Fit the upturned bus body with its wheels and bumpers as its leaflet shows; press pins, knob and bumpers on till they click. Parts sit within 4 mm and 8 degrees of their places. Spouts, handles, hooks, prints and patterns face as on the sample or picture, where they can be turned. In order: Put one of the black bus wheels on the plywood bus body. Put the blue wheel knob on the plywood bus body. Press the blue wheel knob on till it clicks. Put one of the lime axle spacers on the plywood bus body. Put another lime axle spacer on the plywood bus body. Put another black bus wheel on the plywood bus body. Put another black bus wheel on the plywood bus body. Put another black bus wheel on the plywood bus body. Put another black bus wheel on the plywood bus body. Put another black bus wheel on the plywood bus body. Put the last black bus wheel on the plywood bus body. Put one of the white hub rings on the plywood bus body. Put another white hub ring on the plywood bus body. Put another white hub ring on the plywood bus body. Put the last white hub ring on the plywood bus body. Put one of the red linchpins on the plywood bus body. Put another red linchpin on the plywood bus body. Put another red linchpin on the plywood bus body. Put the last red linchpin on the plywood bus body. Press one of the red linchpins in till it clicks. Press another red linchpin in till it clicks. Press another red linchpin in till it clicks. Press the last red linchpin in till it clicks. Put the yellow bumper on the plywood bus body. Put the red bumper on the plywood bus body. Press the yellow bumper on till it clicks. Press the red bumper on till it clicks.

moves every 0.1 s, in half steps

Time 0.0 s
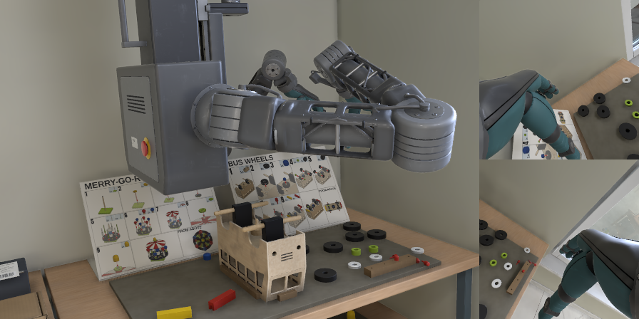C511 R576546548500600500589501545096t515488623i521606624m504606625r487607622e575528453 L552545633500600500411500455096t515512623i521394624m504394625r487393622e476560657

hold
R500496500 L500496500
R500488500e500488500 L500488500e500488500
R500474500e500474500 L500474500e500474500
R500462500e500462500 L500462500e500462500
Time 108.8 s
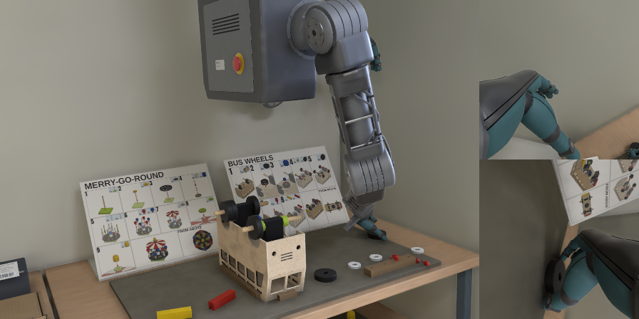C511 R603637632564574519471500596047t515503625i515588625m507544574r490540566e570558521 L602504660500600500411500455096t515512623i521394624m504394625r487393622e526519684

Rt500510500
Rt501510500i500495500
Rt501506500i500493500
Rt502524497i502475495m500500497r500500498
Rt504540490i505459487r500500497
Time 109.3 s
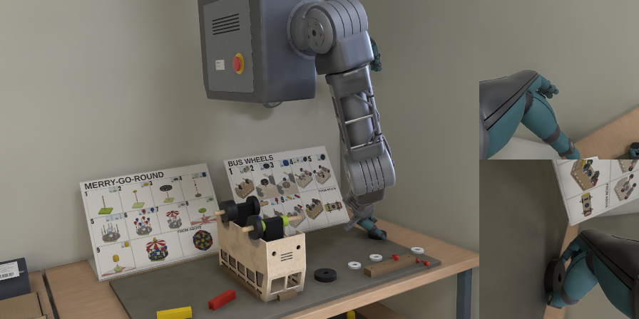C511 R603637632564574519471500596037t514510625i515579625m507544573r490540565e570558521 L602504660500600500411500455096t515512623i521394624m504394625r487393622e526519684

Rt505546487i506457484m500500497
Rt505547486i506456484m500500497r500500497
Rt504541489i505460487m500500497r500500497
Rt504534492i504466490m500500497
Rt503525496i502473494m500500497r500500497
Rt502516498i501482497m500500497
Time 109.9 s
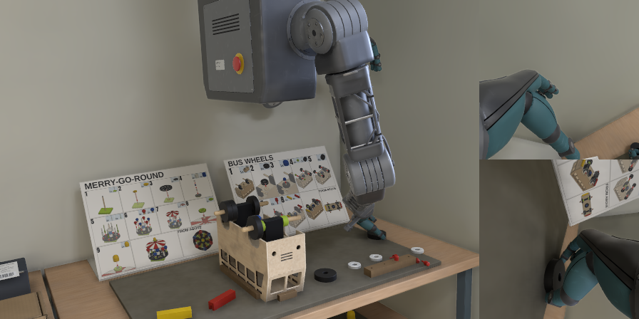C511 R603637632564574519471500596036t514511624i515579625m507544568r490541560e570558521 L602504660500600500411500455096t515512623i521394624m504394625r487393622e526519684

R500496500t501507499i500491499m500500497r500501497
R499474498t501500500i501498500m500500497r500501497
R494448490499500504500t500503500m500501500r500501500
R479430470494498515500t500509500i501493500m500500503r500500503
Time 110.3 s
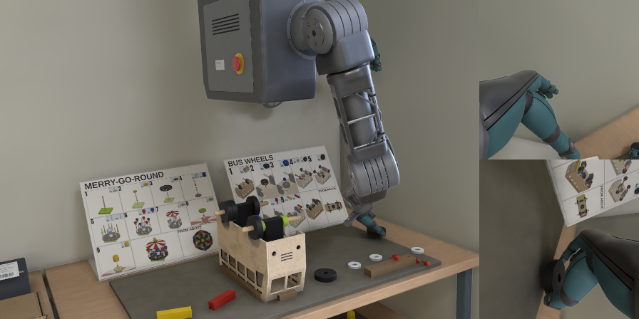C511 R602632631563575519471500596039t515508624i515579625m507544564r490542557e573557518 L602504660500600500411500455096t515512623i521394624m504394625r487393622e526519684

R459426448489498526500t500519499i501484498r500500503
R448436437485496533500t502531495i503471493m500500501r500500501e565476430
R446448435484496537500t503540491i505462488m500500498r500501498
R450456438484496537500t503537492i504463489m500500497
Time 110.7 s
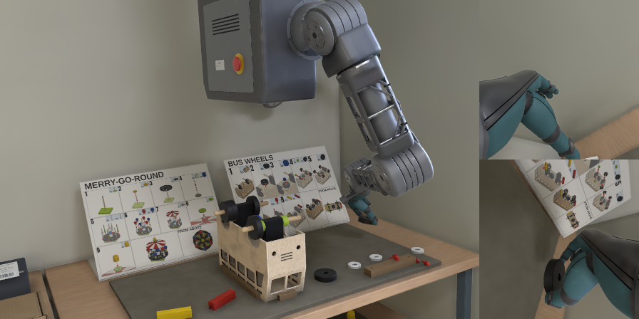C511 R592619620546588513469502595036t514511624i517579626m507544567r490542559e585553504 L602504660500600500411500455096t515512623i521394624m504394625r487393622e526519684

R451460440484498537500t503535493i502466490m500500497r500501497
R455466443484496537500t504532494i500468491m500501498
R459470444484496539500t504528495i504473494m500501498
R460472446484498539500t502521497i503480496r500501499
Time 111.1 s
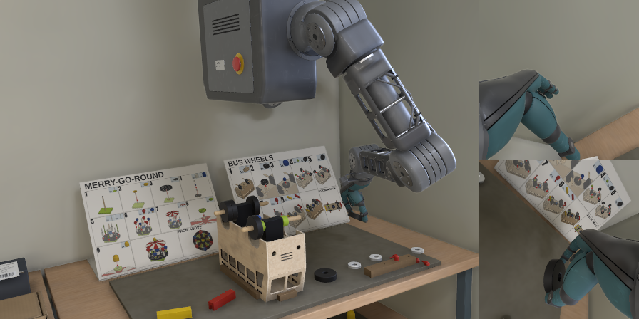C511 R582612607521598504465504594036t514510625i515578625m507545564r490543556e592548495 L602504660500600500411500455096t515512623i521394624m504394625r487393622e526519684

R459472448484498537500t501516499i501484498
R459474448484498537500t500513499i501487498
R462476447484496537500t500512499
R462476447486496538500t500516498i502485498
